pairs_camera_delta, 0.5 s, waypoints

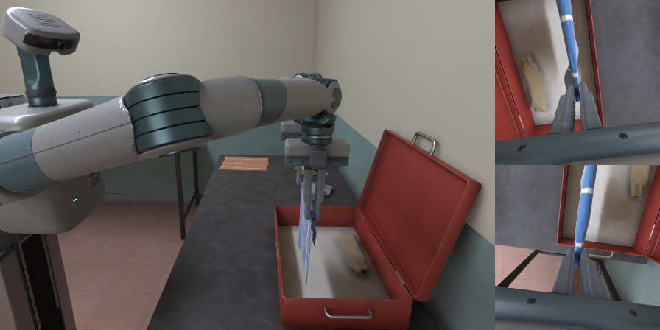R 146 107 762, 1 94 33, 100 1 -5, 10. L 156 42 962, 0 96 30, -100 -2 5, 9. Base. Camera 625, -1 -95 -31

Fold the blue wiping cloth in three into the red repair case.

R: position x=+30 y=+41 z=+12 rotation rx=-0.1 ry=+0.1 rz=-0.4 grip=-4 | L: position x=+30 y=+41 z=+12 rotation rx=+0.1 ry=+0.1 rz=-0.4 grip=-3 | base forward=+0 left=+0 turn_left=+0.0
